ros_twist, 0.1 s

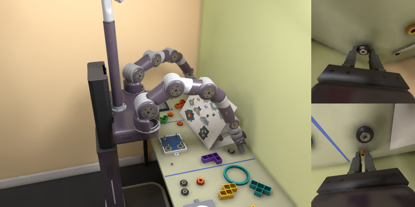R 599 -207 28, 38 -1 -92, 4 100 0, 14. L 575 506 27, 32 21 -92, -52 85 1, 38. Base. Camera -115 -1201 1040, 18 83 -52, 97 -23 -2

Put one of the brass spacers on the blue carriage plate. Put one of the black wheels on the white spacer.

right_twist: {linear: {x: -0.003, y: -0.005, z: 0.136}, angular: {x: 0.00, y: 0.00, z: 0.00}}
right_gripper: {position: 0.012}
left_twist: {linear: {x: -0.003, y: 0.007, z: 0.147}, angular: {x: 0.00, y: 0.00, z: 0.00}}
left_gripper: {position: 0.036}
cmd_vel: {linear: {x: 0.000, y: 0.000}, angular: {z: 0.00}}
